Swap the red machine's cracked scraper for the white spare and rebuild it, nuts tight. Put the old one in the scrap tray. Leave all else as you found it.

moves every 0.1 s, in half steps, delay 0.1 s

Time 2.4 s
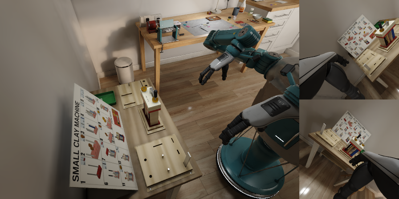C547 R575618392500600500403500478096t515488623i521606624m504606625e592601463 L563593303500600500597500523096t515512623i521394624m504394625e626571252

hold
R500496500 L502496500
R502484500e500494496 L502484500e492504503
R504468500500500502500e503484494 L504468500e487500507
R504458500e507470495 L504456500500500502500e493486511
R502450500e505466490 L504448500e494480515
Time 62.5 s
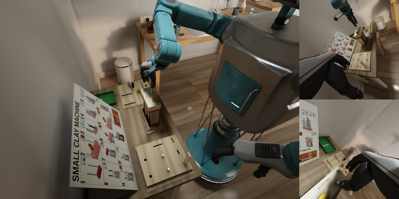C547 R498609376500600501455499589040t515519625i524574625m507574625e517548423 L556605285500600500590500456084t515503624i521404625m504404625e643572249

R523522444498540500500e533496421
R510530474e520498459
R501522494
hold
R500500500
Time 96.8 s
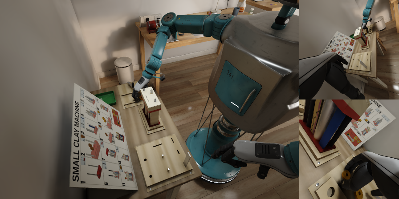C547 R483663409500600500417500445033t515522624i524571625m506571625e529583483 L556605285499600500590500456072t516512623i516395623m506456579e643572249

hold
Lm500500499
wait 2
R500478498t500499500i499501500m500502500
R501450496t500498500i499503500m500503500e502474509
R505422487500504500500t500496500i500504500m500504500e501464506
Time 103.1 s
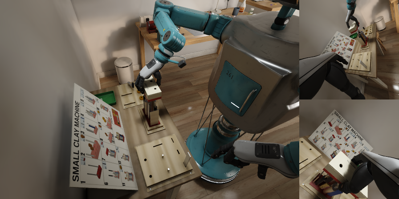C547 R497611371500600500405500468053t515512624i523580625m506580625e515558453 L556605285499600500590500456072t515512623i516395623m506456574e643573249

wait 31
R484498517 L495506505500492500500t500497501i500503501
R467498535 L487512511500486500500t500495501i500504502
R445498559t501534492i499483497m500482495 L484514517500484500500
R429496576e523506567 L484514517500484500500i500505501
R420496586e529504570 L484514515500484500500t500498501i500504501
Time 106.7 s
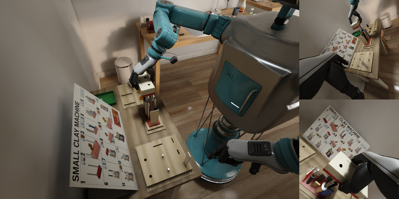C547 R488612381500600500405500468053t515512624i524580625m506580625e517560460 L554607288500600500594500465065t515507624i516398625m506456574e640574248

R418498588 L484516515500484500500t500491502i500509502m500500498
R425512581502500500500 L484516515500484500500t500495500i500503500m501500500
R435530569 L482514514500484500500t500496501i500504501
R451562550 L484514515500484500500t500503499i500497499m500500501
R467592537 L484514515500484500500t500499499i500501499
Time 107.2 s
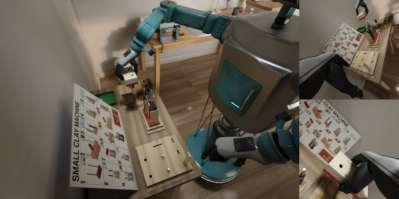C547 R469616402500600501405500468053t514512624i524580625m507580625e523564475 L549611292500600500598500480056t515502625i516405627m507456574e634576248

R475610529e501536504 L485514513500484500500t500496499i500501499
R476612525 L484514515500486502500i499504499
R481598518 L484514515500486502500t499496500i499504500
R489582514 L484516515500484500500t500496500i500505500
R492560506 L484516515500484500500t500496500i500505500
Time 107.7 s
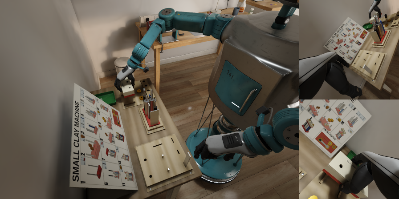C547 R462644409500600501405500468053t514512624i524580625m507580625e523574476 L545615296499600500600501494050t515498625i515409625m506456574e626579248

R495548503t504534492 L484514515500484500500t500496500i500504500
R498542501 L484514515500484500500t500496500i500505500
R500540500 L484514515500484500500t500494500i500505500
R500538500 L484514515500484500500t500496500i500505500
R500534500 L485514513500484500500t500494500i500505500
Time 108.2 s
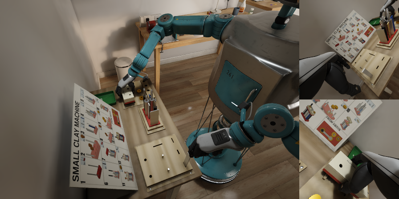C547 R461658410500600501405500468053t515512624i524580625m507580625e523581474 L540619300500600500600500509039t515491625i515417625m506456574e617583250

R500518500e496504493 L485514513500484500500t500497500i500505500
L484514515500484500500t500495500i500505500
L486514515500484500500i500505500
L486514515500484502500t500494500i500505500
L487516513500484502500t500496500i500505500
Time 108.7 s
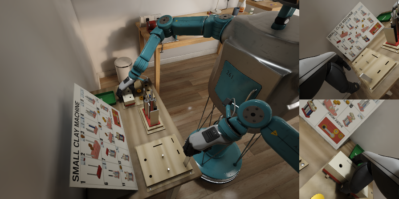C547 R461661410500600501405500468053t515512624i524580625m507580625e522583472 L536623304500600500597500524029t515485625i515424626m506456574e607587253

L489520510500486500500t500494500i500505500
L492520506500490500500i500505500
L495522505t500493500i500506500
L497524503t500495500i500505500
L497522503t500495500
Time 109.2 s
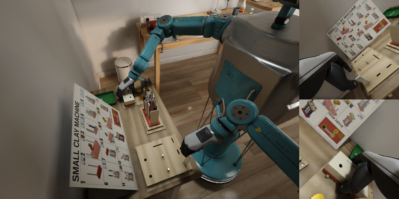C547 R461661410500600501405500468053t515512624i524580625m507580625e522583472 L534628306499600500595501533018t515477625i515432626m506456574e602591255

L500512502t500498499i500503499
L500504500t500492498i501509498m500500499
Lt500498500i499500500m500500501
Lt500497499i500503499m500501500
Lt499502501i499496501m500500501
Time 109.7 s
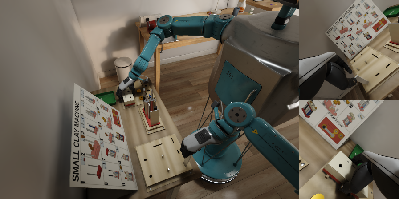C547 R461661410500600501405500468053t515512624i524580625m507580625e522583472 L533630306499600500595501532008t515470624i516438625m506456574e602592256

Lt500501501
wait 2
R500500500t502526495i499487498m499487496
Rt501509499i500496500m500495499
Rt500499500i500501500m500501500
Rt500499500i500502500m500501500
Rt500499500i500502500m500502500
Rt500499500i500502500m500502500
Rt500495500i500505500m500506500
Rt500494500i500506500m500507500
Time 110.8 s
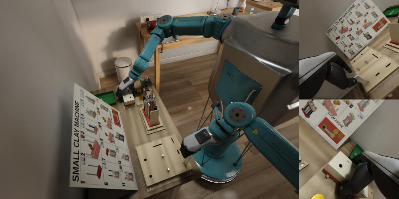C547 R461661410500600501405500468059t515508624i524583625m507583625e522583472 L533630306499600500595501532011t515472625i515435625m506456575e602592256

Rt500496500m500504500
Rt500499500
R500498500m500501500
R500486500
R500470500t500499500i500502500m500502500
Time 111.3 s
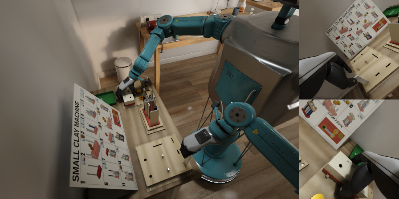C547 R461661410500600501405500468070t515504624i524588625m507589625e522583472 L533630306499600500595501532011t515472625i515435625m506456575e602592256

R500452500
R500444502
R500450500
R500464500
R500482500
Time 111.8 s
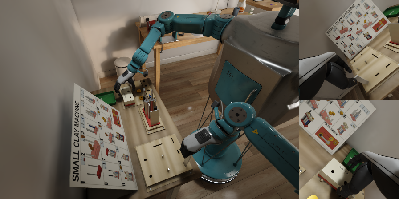C547 R461649409500600501405500468072t515503624i524590625m507590625e523578475 L533630306499600500595501532011t515472625i515435625m506456575e602592256

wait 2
R500500500
Rt500498500i498503500m499495499
Rt500493500i496508500m498478491
Rt500489499i493512499m499458470
Rt500488499i493512498m500461456
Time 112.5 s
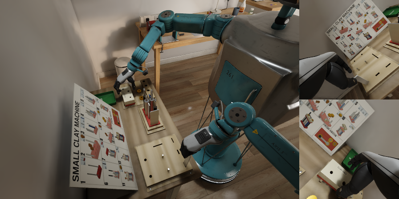C547 R461647410500600501405500468072t515499624i521596626m505575620e523577475 L533630306499600500595501532011t515472625i515435625m506456575e602592256

Rt500491499m502478464
hold
Rm500498493
Rm500500495
hold
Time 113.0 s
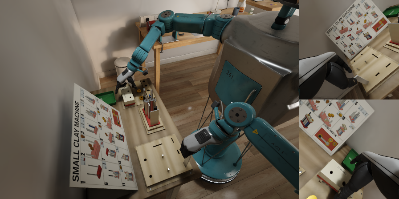C547 R461647410500600501405500468071t515488623i515606624m506543577e523577475 L533630306499600500595501532011t515472625i515435625m506456575e602592256

hold
hold
R510482492t501503501i500497501
R519466482t501504501i500495501
R524456477t500504501e498476500
R526454475t500505501i500495501
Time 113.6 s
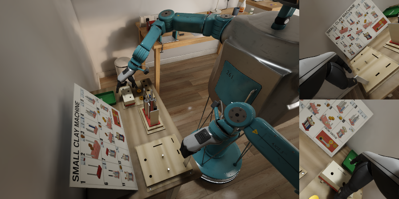C547 R463644408500600501405500468068t515490624i515603624m506544575e523576476 L533630306499600500595501532011t515472625i515435625m506456575e602592256

R527450473t500505501i500494501m500500499
R529450474t500510502i500489502m500500498
R529452474500498500500t500504500i500497500m500499500
R526452475t500506501i500493501m500500499
R526452475t500496499i500502499m500500501
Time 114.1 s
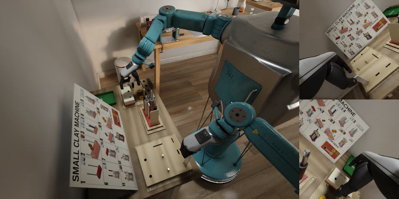C547 R470631401499600501405499468053t515500626i516592626m506544573e523571475 L533630306499600500595501532011t515472625i515435625m506456575e602592256

R526450475t500500499i500498499
R527452473
R529452474t500504500i500496500e495474486
R529454474t500504500i500496500e494472482
R529458474t500504500i500494500e494476482
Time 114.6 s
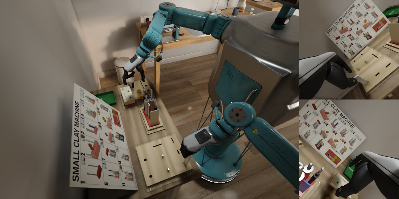C547 R478618394499600501405499468051t515500625i516590625m506544574e522565473 L533630306499600500595501532011t515472625i515435625m506456575e602592256

R532466470e492480480
R534474467t500505500i500495500
R540484462t500503500
R542492461t500506500i500495500
R542498461t500505500i500499500
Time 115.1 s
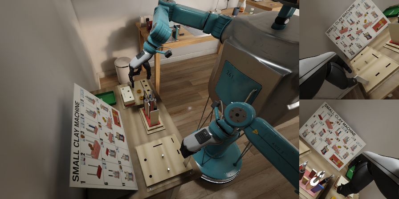C547 R487609386499600501405500468041t516507625i516582625m506544574e520560467 L533630306499600500595501532011t515472625i515435625m506456575e602592256

R543500459t500507500i500491500m500500498
R545500457t499499500i499498500m500499500
R545502459t500503500i500495500m500500501e489486458
R537512466t500508500i500497500m500500501
R529522474t501506499i501493499m500500499
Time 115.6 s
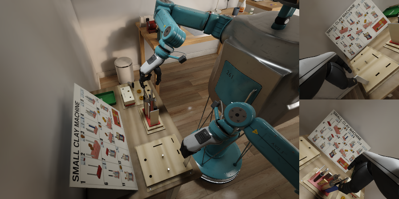C547 R499609375499600501405500468033t515511625i515576625m506543574e516558456 L533630306499600500595501532011t515472625i515435625m506456575e602592256

R518538484t501516497i502482496m500500497
R508550492t500502500i500497500m500500501
R502558499t499502500i499499501m500500501
R500560500t499500501i498502502
R500556500t499503501e496526499
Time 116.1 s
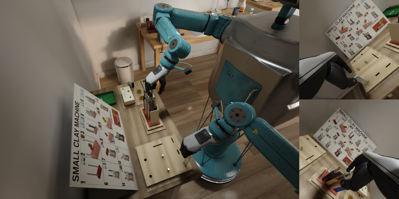C547 R503620371499600501405500468018t516522624i516567625m506543574e514563450 L533630306499600500595501532011t515472625i515435625m506456575e602592256

R500546500498500500500t500504500e498520500
R500526500i500499500
Rt501509498i502491498m500500499
Rt500502500i500499500m500500501
Rt500504499i500496499m500501500
